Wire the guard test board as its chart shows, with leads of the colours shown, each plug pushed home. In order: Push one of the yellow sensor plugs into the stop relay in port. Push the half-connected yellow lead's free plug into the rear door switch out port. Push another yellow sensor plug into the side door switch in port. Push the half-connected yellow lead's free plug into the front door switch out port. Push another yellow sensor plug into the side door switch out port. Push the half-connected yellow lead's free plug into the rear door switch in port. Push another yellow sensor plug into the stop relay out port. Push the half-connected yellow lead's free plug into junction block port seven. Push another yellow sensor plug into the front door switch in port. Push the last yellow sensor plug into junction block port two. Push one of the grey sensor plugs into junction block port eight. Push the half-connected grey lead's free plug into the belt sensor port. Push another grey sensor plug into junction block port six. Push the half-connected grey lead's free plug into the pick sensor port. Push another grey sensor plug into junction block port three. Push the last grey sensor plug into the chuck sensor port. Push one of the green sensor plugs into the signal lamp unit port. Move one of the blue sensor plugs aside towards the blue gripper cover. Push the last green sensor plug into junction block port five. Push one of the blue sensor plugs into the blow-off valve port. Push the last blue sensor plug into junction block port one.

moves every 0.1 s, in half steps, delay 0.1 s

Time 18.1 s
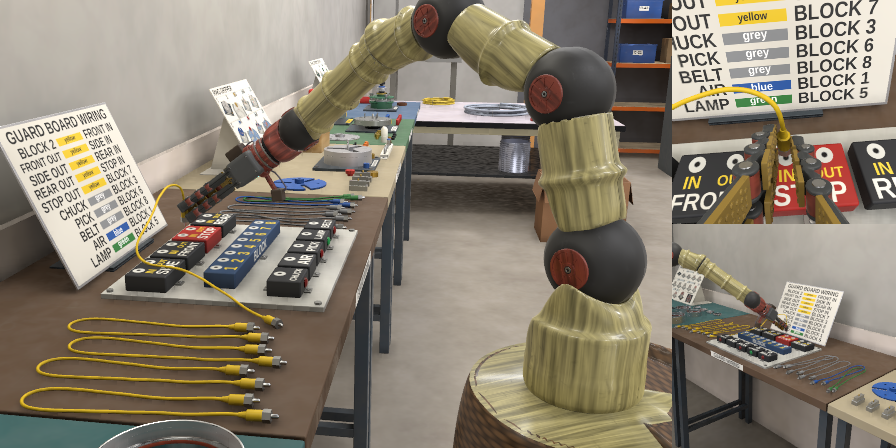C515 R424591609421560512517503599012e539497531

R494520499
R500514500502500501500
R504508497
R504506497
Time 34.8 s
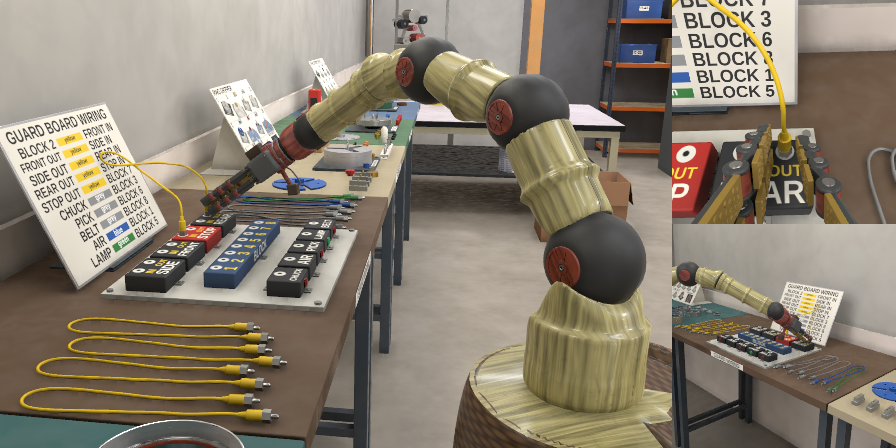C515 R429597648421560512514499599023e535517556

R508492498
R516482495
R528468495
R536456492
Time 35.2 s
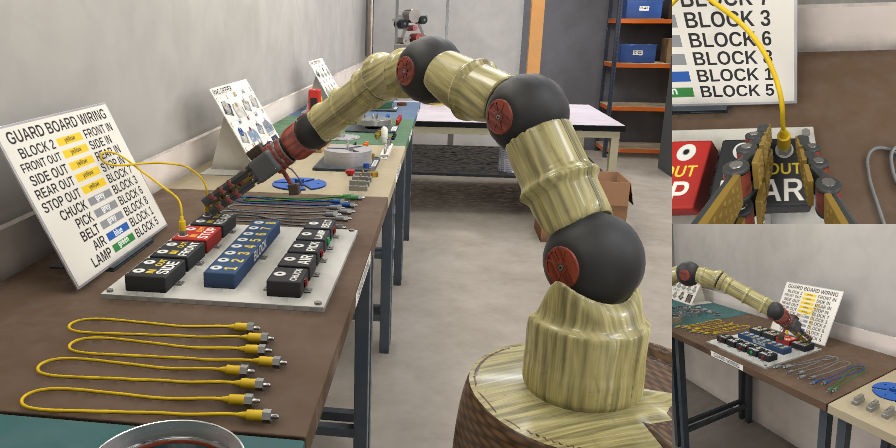C515 R430596648421560512514499599023e536516556

R539436492498498495500
R534414491496498486500
R528400481492496477500
R522410455489496471500
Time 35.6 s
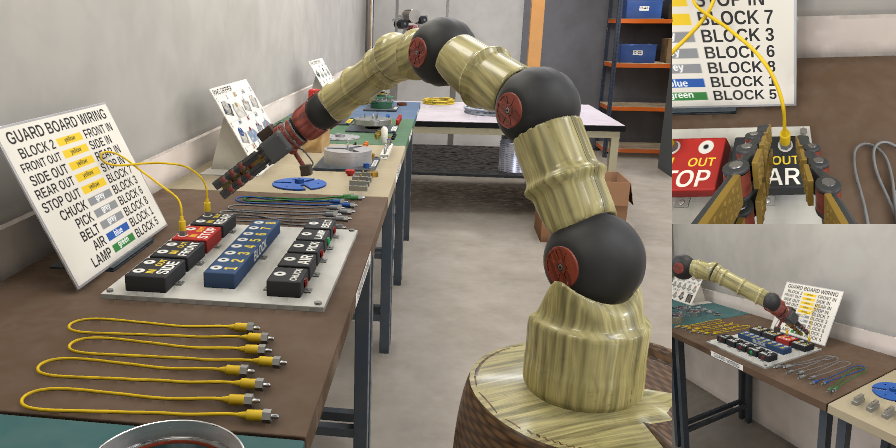C515 R436584647423563511513499599023e540508553

R517434427487494465500
R512466399488494464500
R511492385487494461500
R510506378487494461500
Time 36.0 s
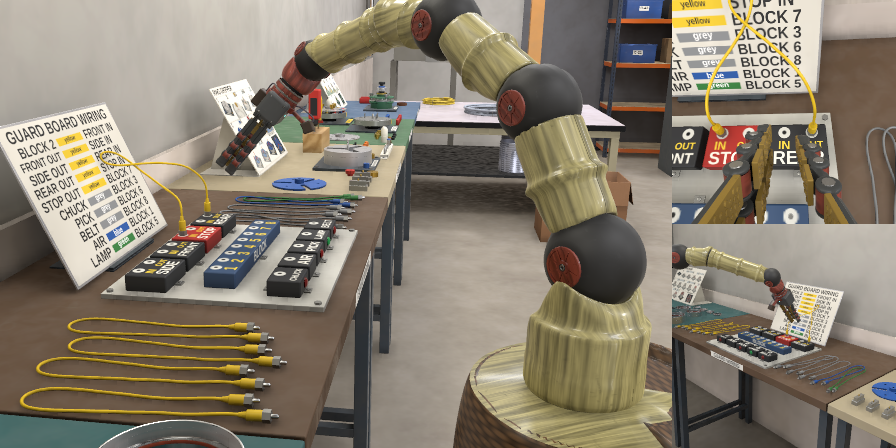C515 R440571634438579503510504599023e540498545

R509510380487494461500
R508512381487494461500
R508512381487494461500
R507512379487496461500
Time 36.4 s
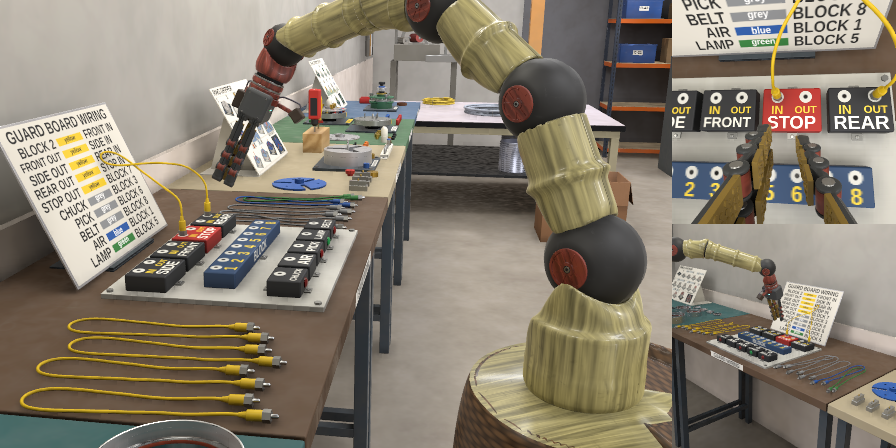C515 R441573610461592494509510599023e536491535

R507512379487496461500
R507512379487494461500
R506514380486494463500
R506516380486494463500
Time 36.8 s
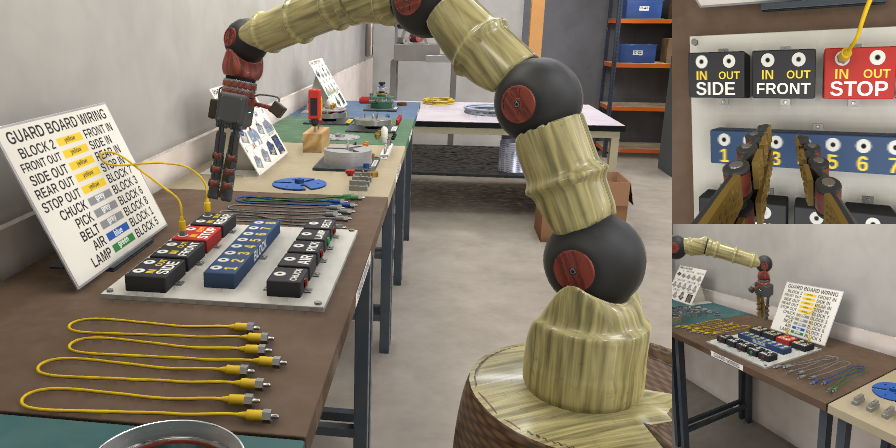C515 R443576586487598486509515598023e530490527

R509516380487496461500
R509516380487496461500
R509516380489494462500
R506516380489494462500
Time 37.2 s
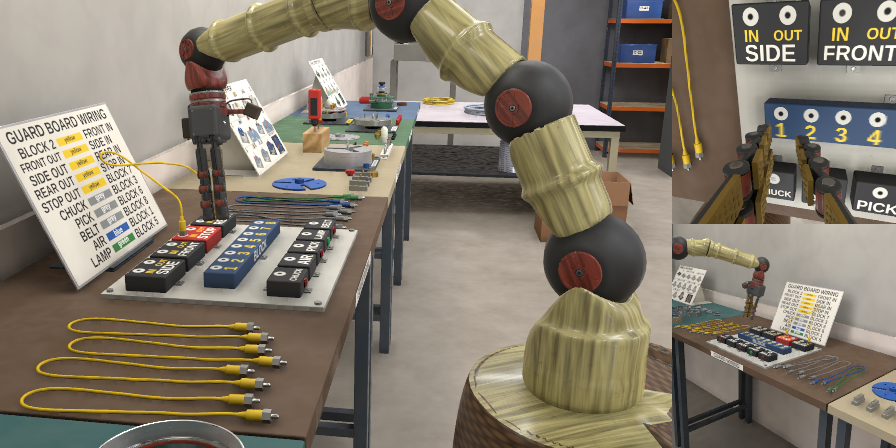C515 R444580562513597478511521597023e522492520

R506516380489496462500
R506518380487496461500
R506528385488496464500
R505544391488494464500
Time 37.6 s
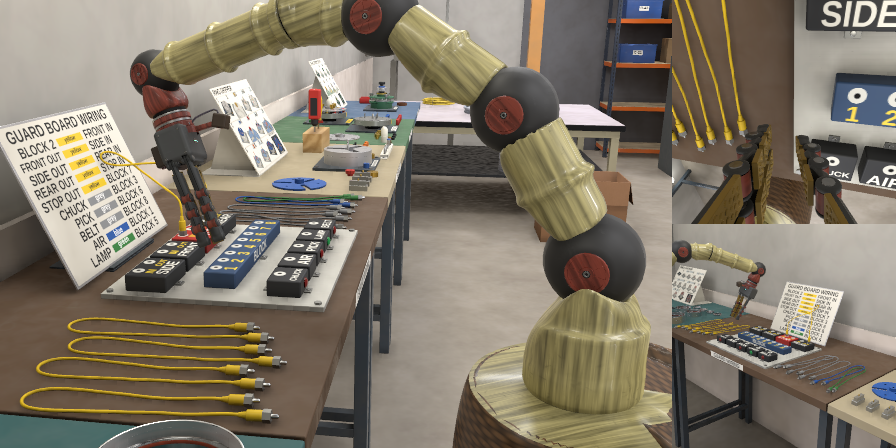C515 R445584538538588472513524596023e511497514

R504554413491496470500
R501560444494498481500
R502544471496500491500
R502520488
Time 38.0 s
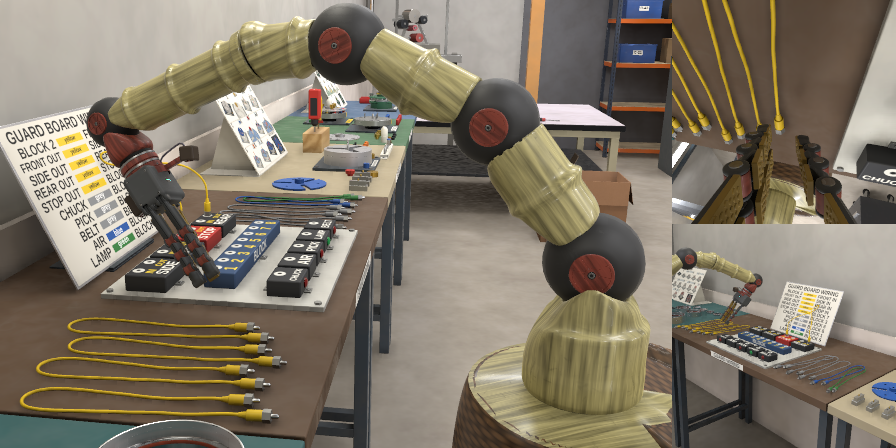C515 R445594521556577470515526595023e501506509

hold
hold
hold
R514502496
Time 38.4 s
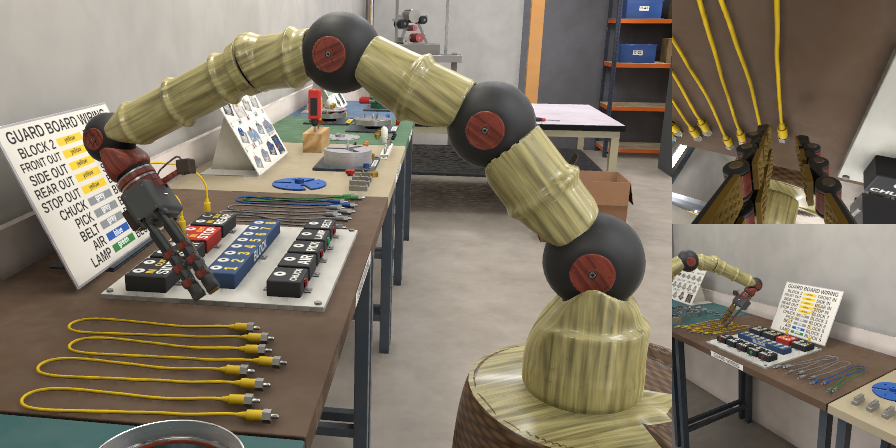C515 R445597520557576469516527595023e499508509

R525506491
R542508486
R548510483499498502500
R549518481
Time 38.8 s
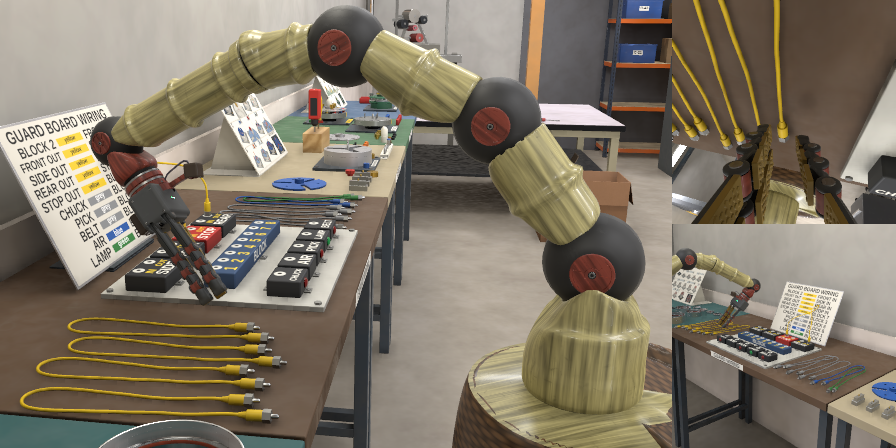C515 R449599518557576468516527595023e502505508

R544524483500498500500
R528526486
R511524488
R502520492
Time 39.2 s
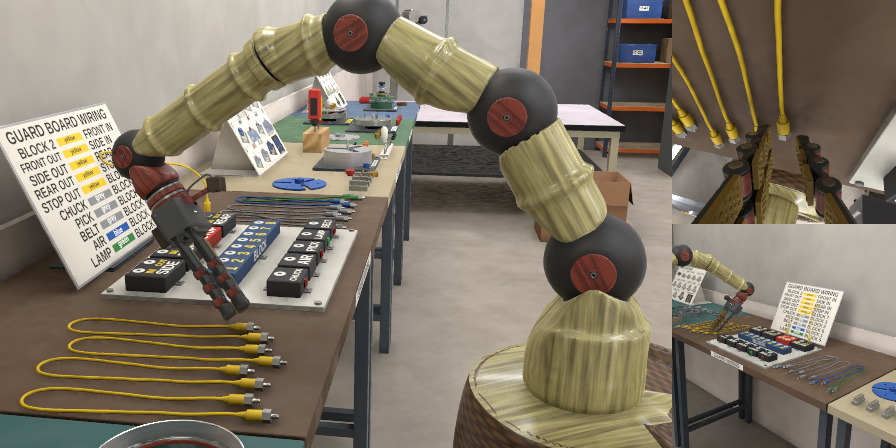C515 R458604515557576469515528595023e506501506

R501518494
R503512495
R503508495
hold
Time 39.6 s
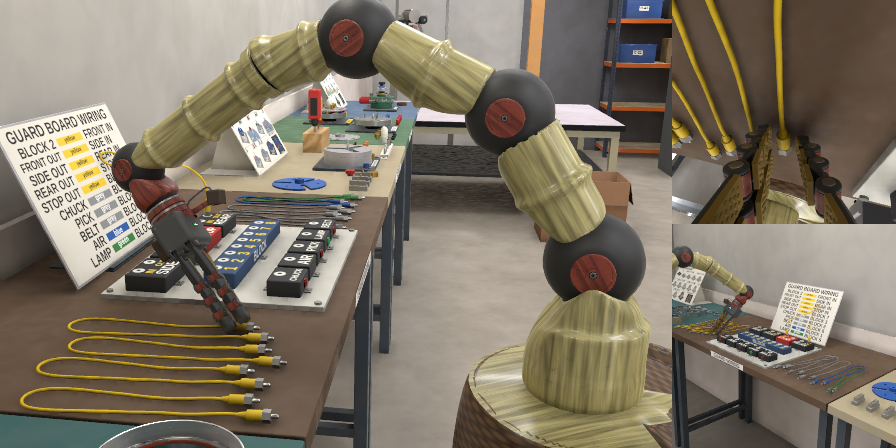C515 R458608514557576469515528595023e505503506

R502504496500500500476
hold
R502504496499500502500
hold
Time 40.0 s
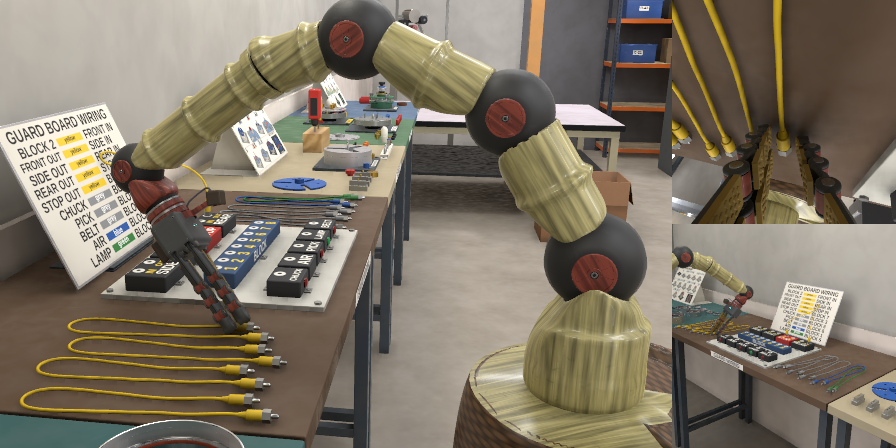C515 R458608514558576469515527595023e505503506

hold
hold
R504502497
hold
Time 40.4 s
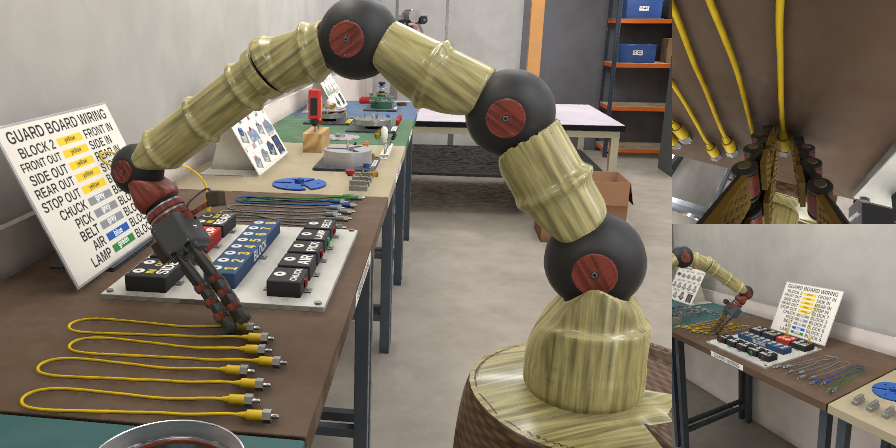C515 R458609513557576469514528595013e505503506

hold
hold
hold
hold
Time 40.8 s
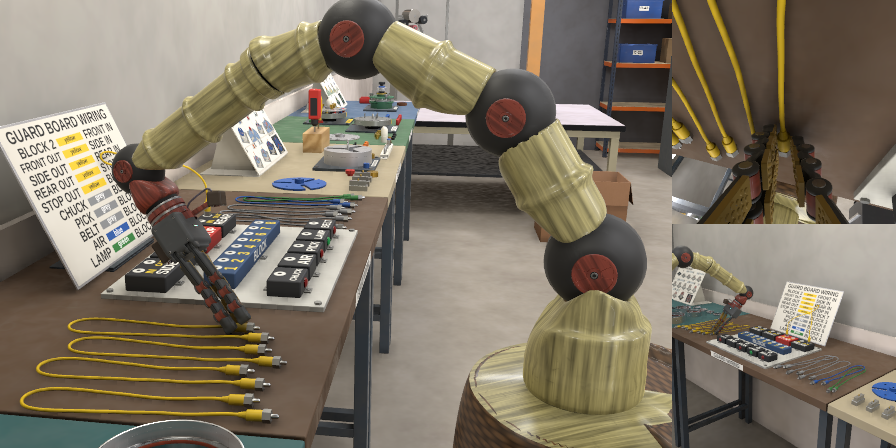C515 R458609513557576469514528595012e505503506

R501480503503500504500
R497456505502500508500
R495430509503502520500
R497424510503504531500
R492424514506506540500
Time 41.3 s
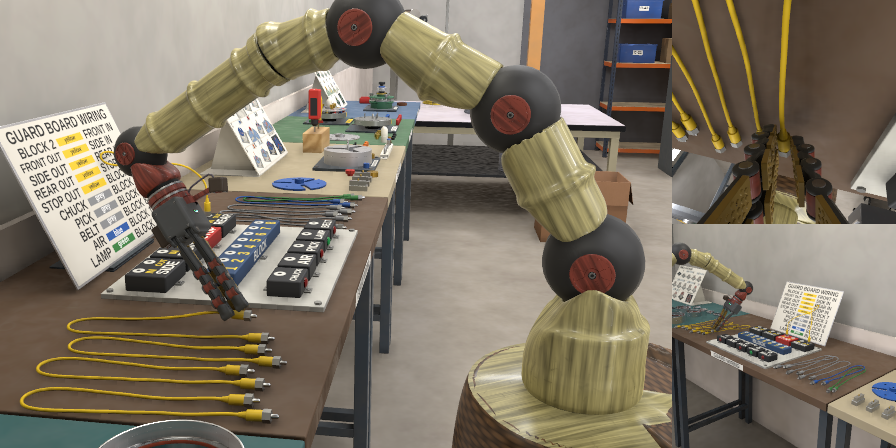C515 R457602515552580469513528595012e510497505

R486430517506504540500
R478438524506504540500
R471444528506504540500
R469450531506504540500
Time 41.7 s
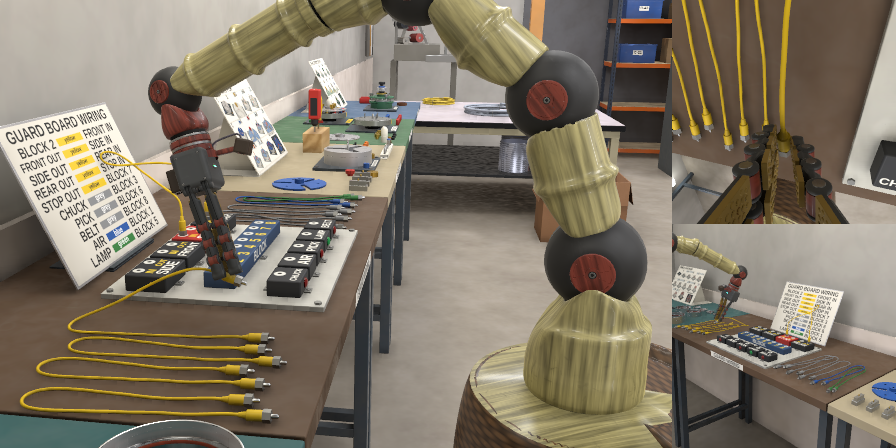C515 R454588518527592471508528596012e526484503

R467456535507504541500
R464464537507504541500
R461470538508504539500
R458478539510504540500
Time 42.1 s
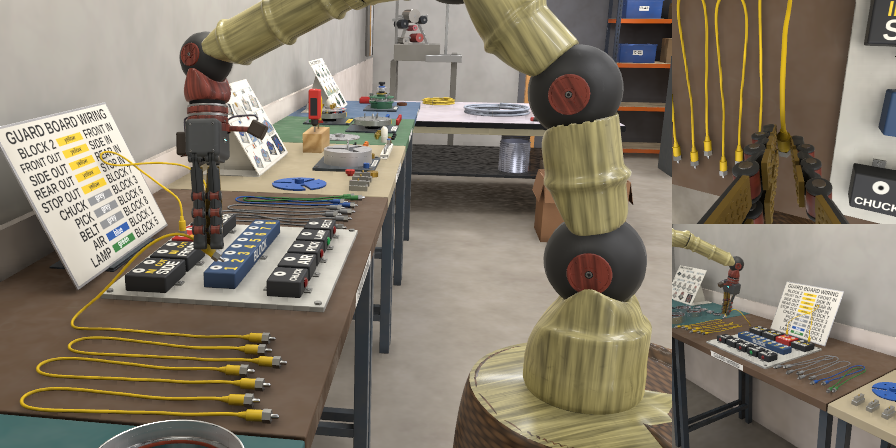C515 R446580526499597475504525597012e537478501

R457484540510504540500
R457488540509504542500
R457490540509504542500
R457494540510504540500
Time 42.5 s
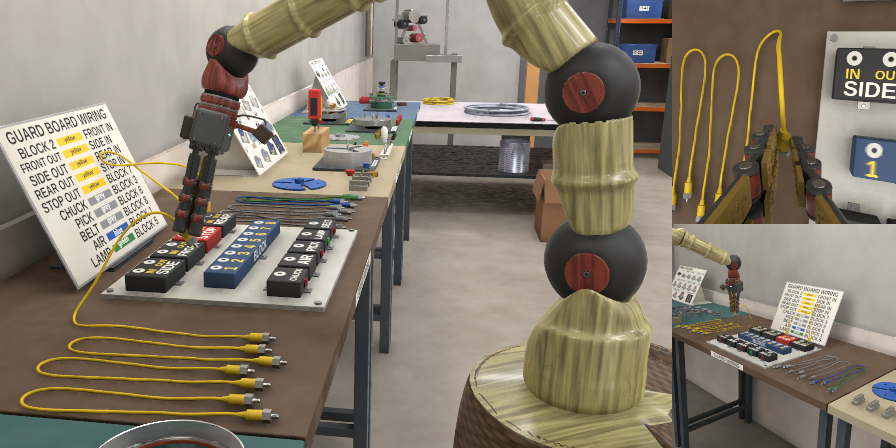C515 R437577534472594481500520598012e544476501

R456494539512504541500
R456496539512504541500
R458496539510506540500e504508505
R461500538510506535500e497510510
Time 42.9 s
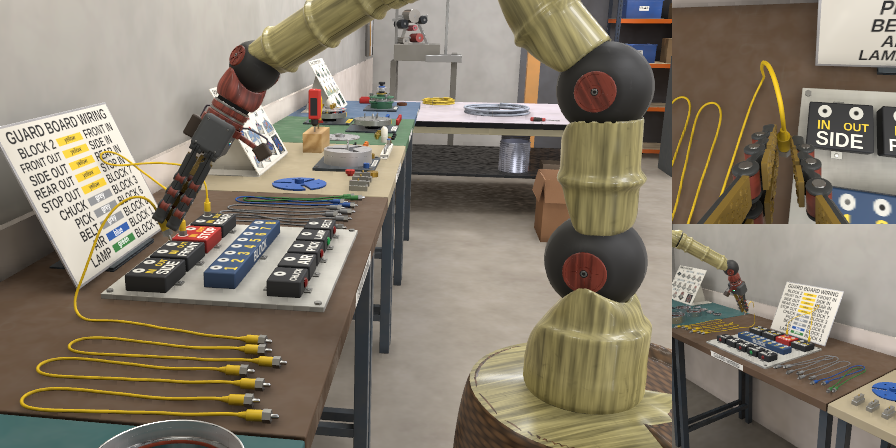C515 R427576543447584488498512599012e547476501

R463504534511504534500
R469512527509504530500
R474516522508504527500
R478526520508504523500
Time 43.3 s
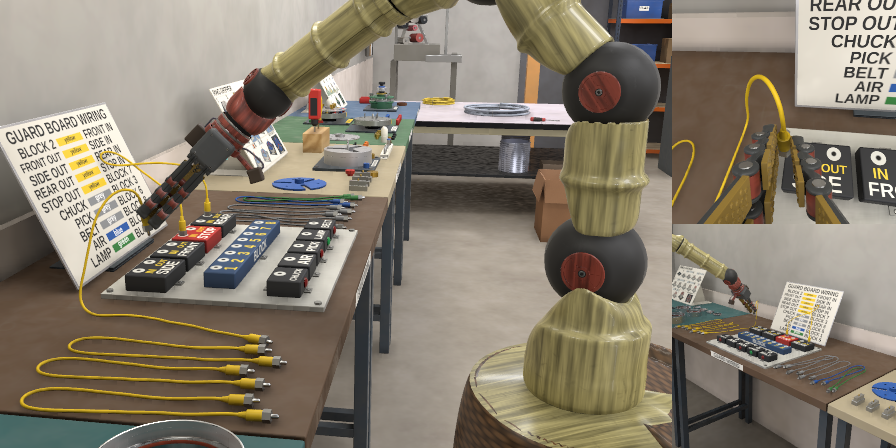C515 R419578550429570496499505600012e547479503

R481536517507504520500
R487546511504502514500
R495548504
R498532499501500503500
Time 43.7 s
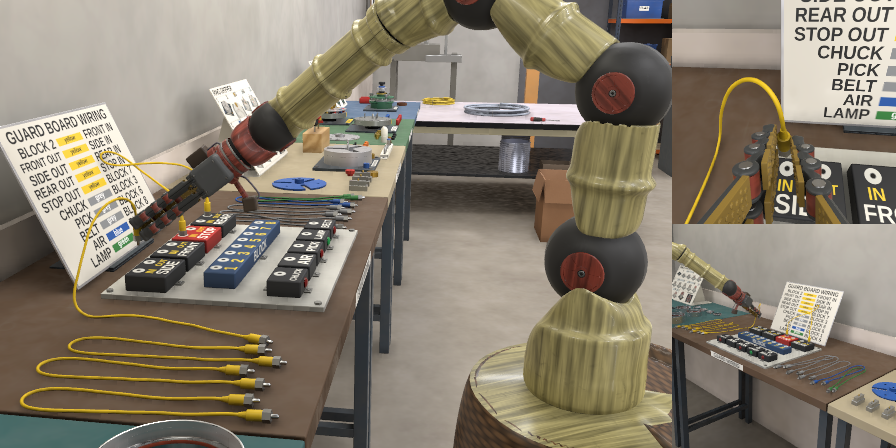C515 R415585554420561500501501600012e545488505

R502510496
hold
hold
hold
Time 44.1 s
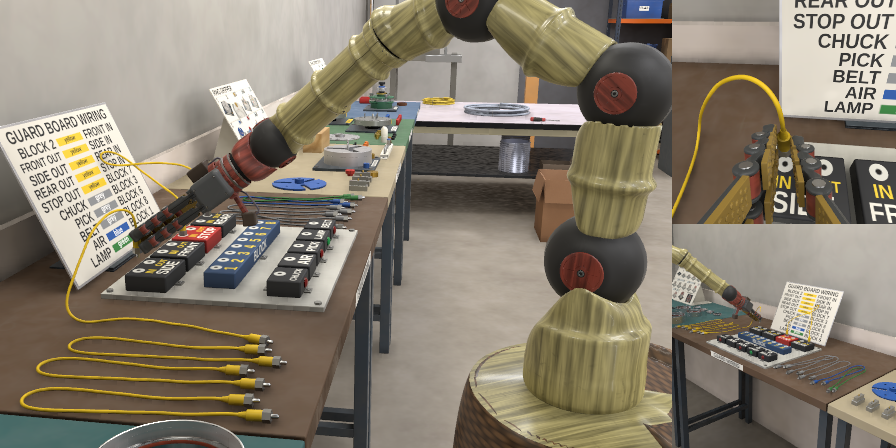C515 R415589554420560501501501600012e544491505

R501512498
R502522496501500498500
R502522496
R501512498
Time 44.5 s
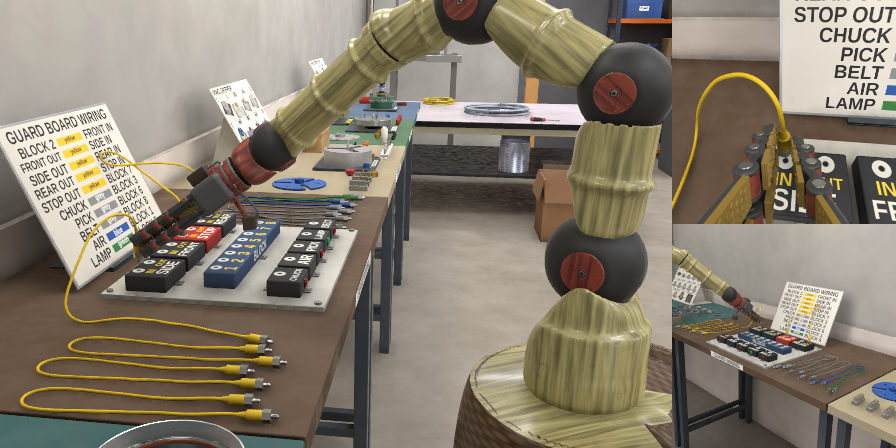C515 R415592554420560500501501600012e543492506

R504510497
R505508498
R504506500
R503508499
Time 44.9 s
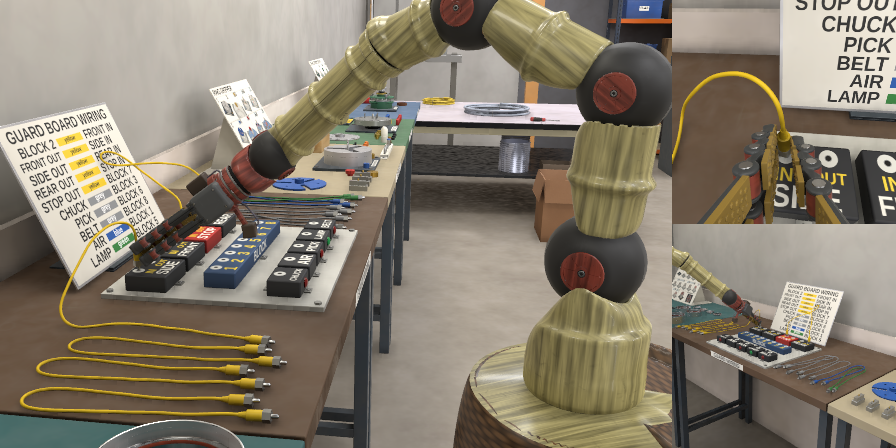C515 R415595554420560501501500600012e543493506

hold
R503504499
hold
hold
R503510499
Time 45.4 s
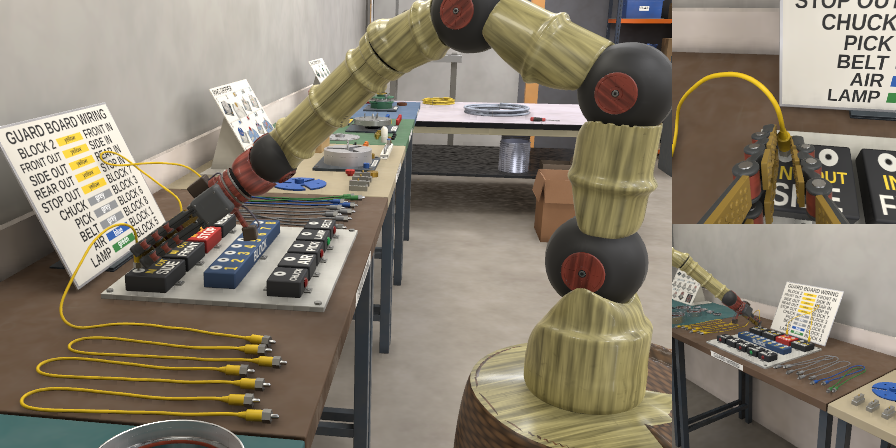C515 R415596554420560500501500600012e542494506

R505518498
R505524498
R505528498
hold
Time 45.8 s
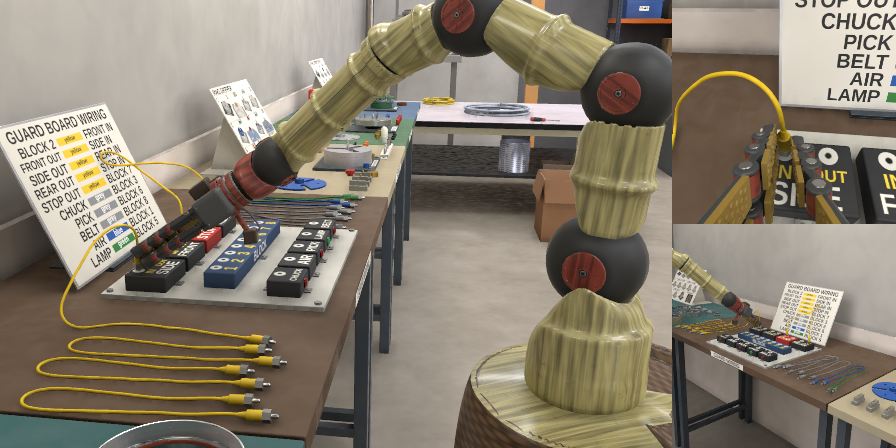C515 R415597554419559501501500600012e543496506

hold
R504510497
R504502497
R502496496
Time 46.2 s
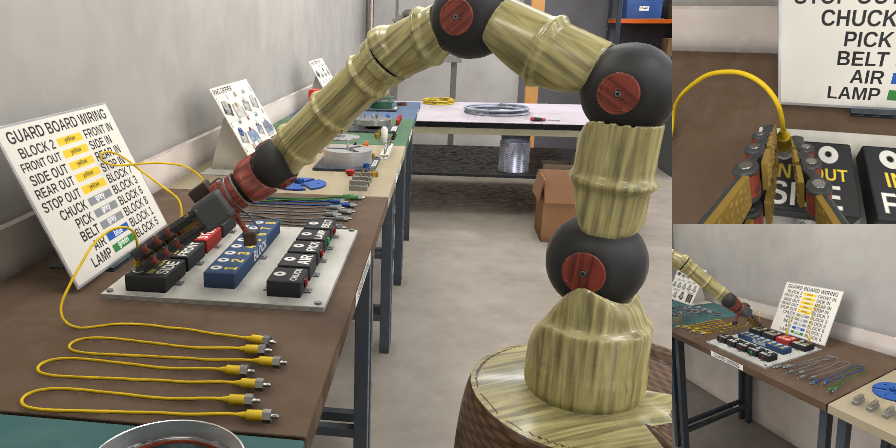C515 R415598554419559501501500600012e542496507

R502492496
hold
hold
R504492497499500502512
hold
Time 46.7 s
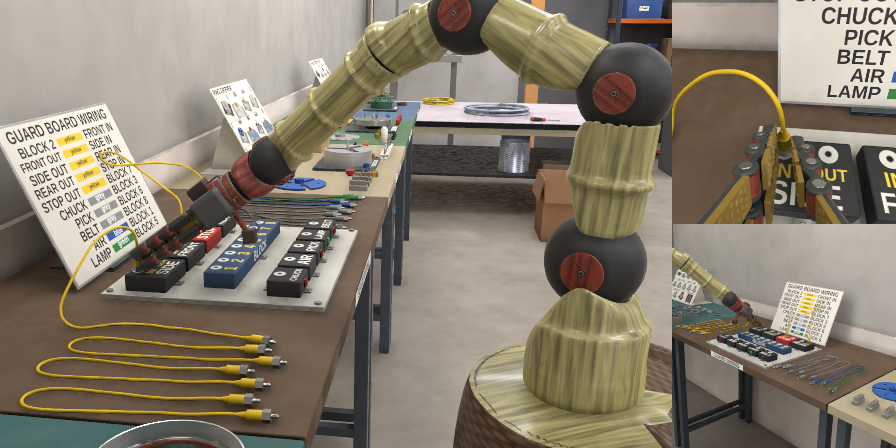C515 R415598554420561501501500600012e542495506

hold
hold
hold
hold
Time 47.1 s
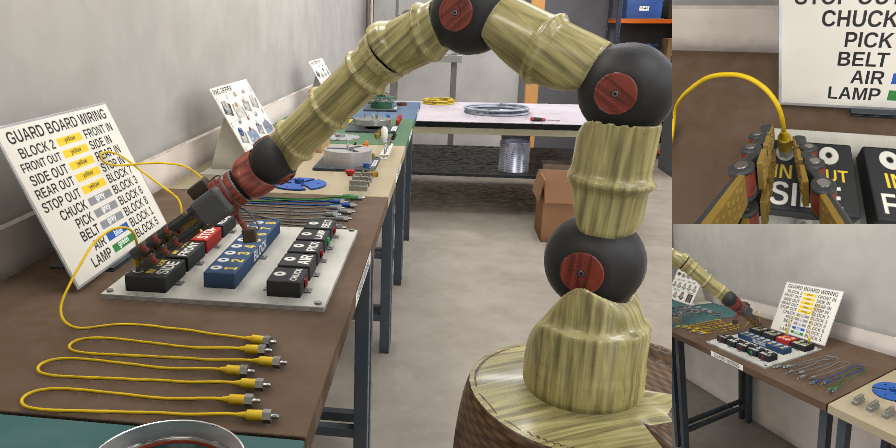C515 R415597554420560501501500600021e543495506

R503496499
R510488499
R522478498
R530466498
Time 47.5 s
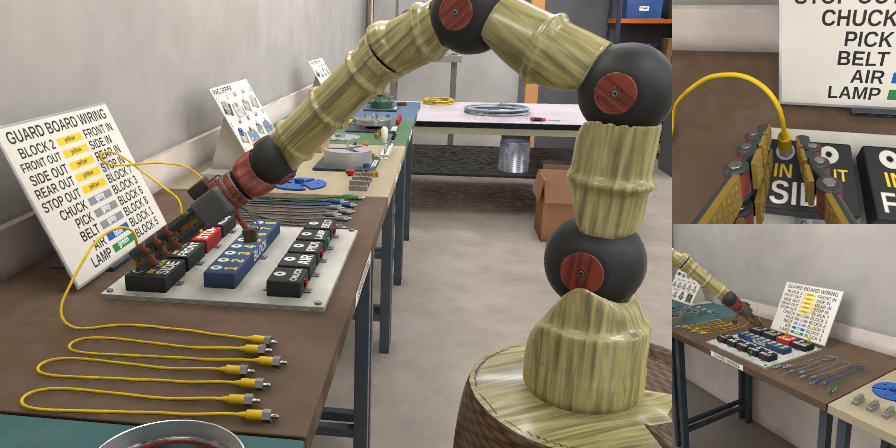C515 R415597554420560501501501600024e543494506

R536456497501498498500
R533446498498498495500
R525440500495498488500
R516446500491498484500
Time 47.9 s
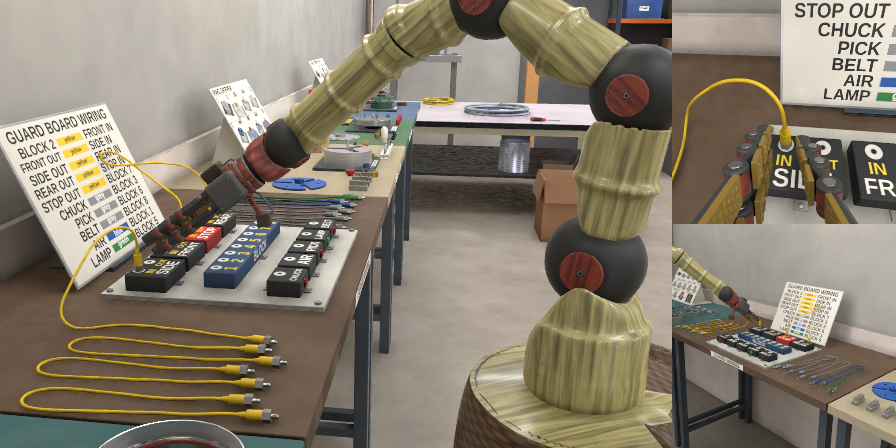C515 R422589554421561500501501600024e549489503

R509456500490496481500
R507462499491496479500
R508460498492498477500
R513460489490498476500
